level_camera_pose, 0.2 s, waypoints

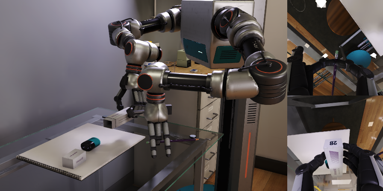R -57 408 1204, -14 97 -22, 85 0 -53, 37, tips 0 -29 145, 23 26 146, 0 26 147, -23 26 146. L 40 463 1043, 0 100 0, -19 0 98, 0, tips 0 11 128, 23 -87 141, 0 -7 130, -23 -87 141. Base. Camera 513, 0 27 96, 100 -1 0
R486602551486597478585500447037t500500500i500500500m500500500r500500500 L510616511500600500481500598000t500500500i500500500m500500500r500500500 B500500500

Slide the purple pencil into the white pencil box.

R485600551487597478585500447023t500505499i500498499m500497500r500498500 L500611507500600500471500596000t500497499i500502501m500504498r500502501
